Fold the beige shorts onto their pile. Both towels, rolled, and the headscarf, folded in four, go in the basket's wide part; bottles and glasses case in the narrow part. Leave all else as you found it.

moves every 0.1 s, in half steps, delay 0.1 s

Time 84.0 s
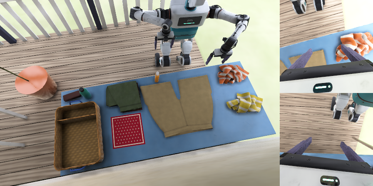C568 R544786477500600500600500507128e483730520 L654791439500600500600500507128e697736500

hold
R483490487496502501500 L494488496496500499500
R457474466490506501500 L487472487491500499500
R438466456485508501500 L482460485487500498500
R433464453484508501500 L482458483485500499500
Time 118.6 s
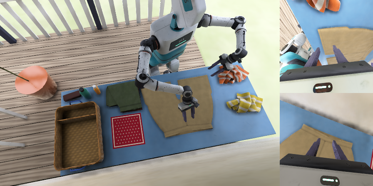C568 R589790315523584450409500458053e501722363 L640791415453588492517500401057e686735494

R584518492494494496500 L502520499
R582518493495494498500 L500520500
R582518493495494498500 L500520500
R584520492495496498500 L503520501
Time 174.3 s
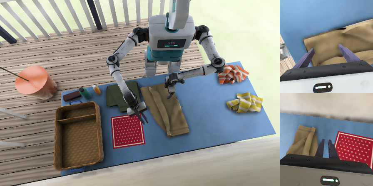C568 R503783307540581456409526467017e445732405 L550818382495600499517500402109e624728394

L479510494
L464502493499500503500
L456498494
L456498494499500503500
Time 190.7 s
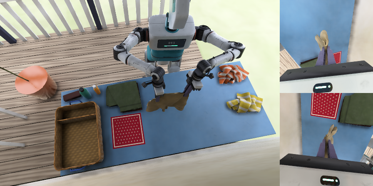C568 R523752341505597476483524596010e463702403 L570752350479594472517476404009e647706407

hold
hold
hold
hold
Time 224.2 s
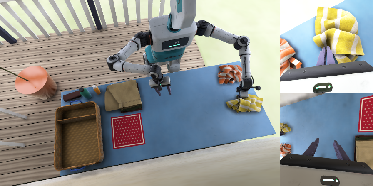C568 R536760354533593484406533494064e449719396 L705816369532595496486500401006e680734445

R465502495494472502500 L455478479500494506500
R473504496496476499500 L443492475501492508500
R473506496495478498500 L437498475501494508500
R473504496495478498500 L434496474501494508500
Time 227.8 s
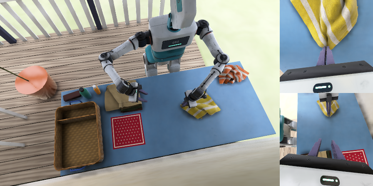C568 R505768351555583506496510401044e433731410 L580814351484599497517500401004e639738410

R502504499490478497500 L454506526500500506500
R500506500490478495500 L454506526500500506500
R501506502490480495500 L456504526499500504500
R501504502490482497500 L460504524499500504500
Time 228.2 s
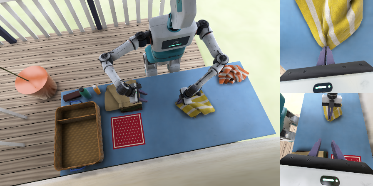C568 R505769351556582509512502401044e433732409 L570815357480598497517500401004e638739410

R500502500495488498500 L475502515
L491502505
hold
hold
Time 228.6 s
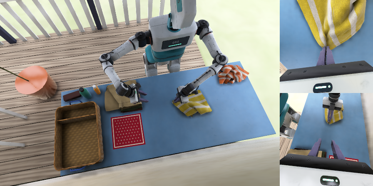C568 R505769351557582510518500402044e433732409 L567815359479598497517500401004e638740410

hold
L487502513
L475506525e497494499
L468508530499500503500
L469504527
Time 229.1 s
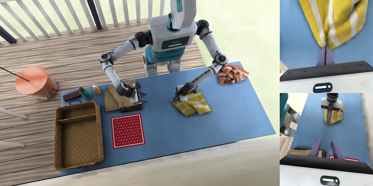C568 R505770351557582510517500402044e434733409 L563816363479598496517500401004e637739410

L470506529
L468508530501500502500
R500502500 L468508530
L471506527499500504500
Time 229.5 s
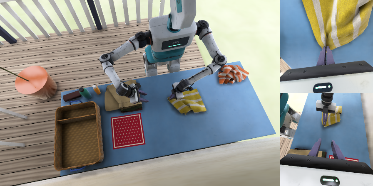C568 R505769351557582510517500402044e434733409 L556818369477597496517500401004e635740409

L481508519
L493510511
L496510506
L496512506
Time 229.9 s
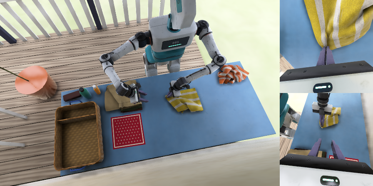C568 R505769351557582510518500402044e434733409 L553819372476597495517499401004e635741409

L498512505502500499500
hold
hold
L499510504503500501540
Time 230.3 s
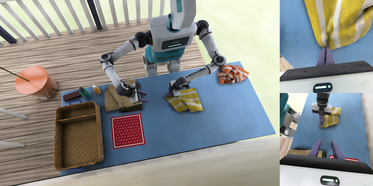C568 R505769351557582510517500402044e434733409 L552819373476597495517499402004e635741409

L499510504503500501540
L499510504502500499540
L499510504502500499540
L499508503503500501535
L500500500501500502500
hold
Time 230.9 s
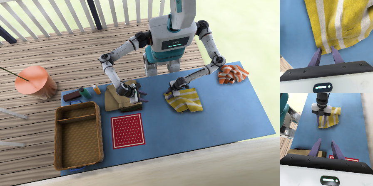C568 R505769351557582510517500402044e434733409 L552820373476597496517500402044e635742409

hold
hold
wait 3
R509510508499500498500 L504478501
R517518513501500496500 L506456500499500503500e516476503
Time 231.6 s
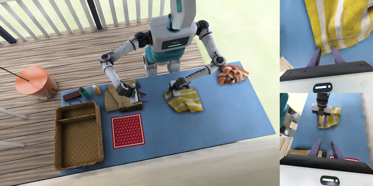C568 R506770351557582510517500402044e433733409 L552820373476597496517500401046e635741409

R520522516501500496500 L508446499498500505500e523470505
R522522516501500496500e492508509 L513450502500500506500e529474509
R529524516502500493500e492502509 L534456507499500511500
R531524517502500493500 L555460513497500516500
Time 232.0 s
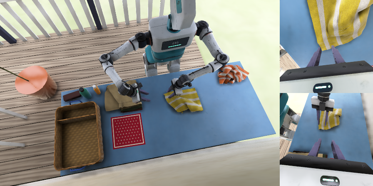C568 R510774354560580510517500402044e432735411 L555808374472596495517500401046e643736412

R533528516502500493500 L567466515498500518500
R533526516501500491500 L566466513498500518500
R533526516501500491500 L567466515498500518500
R534526518502500493500 L567466515498500518500
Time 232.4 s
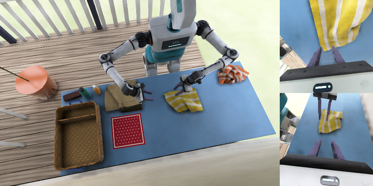C568 R518780358564576511518500402044e431737412 L570801377459591492518499402046e663737424

R534526518502500493500 L568464513498500518500
R534526518501500491500 L568468515499500517500e562500570
R540530518501500491500 L572482518499502517500
R547530520500500494500 L573496517498502518500
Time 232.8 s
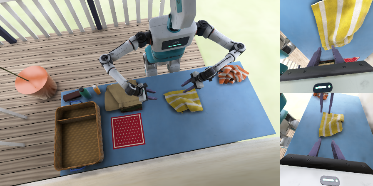C568 R525787362569572512518500402044e431740412 L585793380447585490518500402046e677738440

R551530519500500494500 L578506518498500518500
R549532519502500493500 L579506520498500518500
R549532521502500493500e511510488 L577506520498500518500
R549532521502500493500e511508488 L578506518498500518500
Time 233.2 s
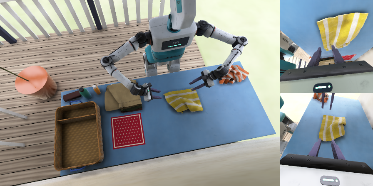C568 R536794367572568513518500402044e434743409 L602794385436576489517500402046e686742458

R551532520500500494500 L578504518498500518500
R546530518500500494500 L572504518497500516500
R527518512 L544502510497500510500
R508506504 L515502506
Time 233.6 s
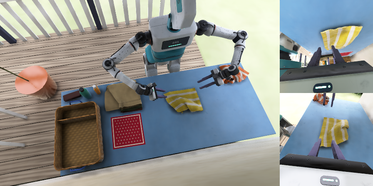C568 R547800371575564514518500402044e437746406 L618795388427567486518500402046e689743470

L500500500
hold
hold
hold
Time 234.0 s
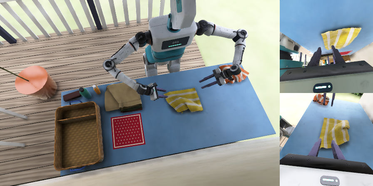C568 R547800371575564513518500402044e437746406 L618795389427567487518500402046e688743470

R510512505501500496500 L486522496499500504500
R519524513502500493500 L472546493499500509500
R525530517502500493500 L468556492499500511500
R525530517502500493500 L468552492499500511500
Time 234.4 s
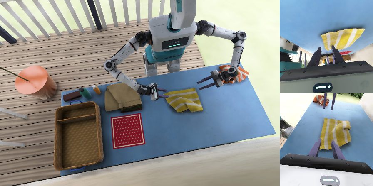C568 R551804373578561514518500402044e438749406 L614803387423563486518500402046e687747467

R522530516501500491500 L468552494497500510500e491522480
R522530514 L470550493497500510500e492520482
R520530508501502496500 L477536495e492522488
R516530505 L489526498e494516494
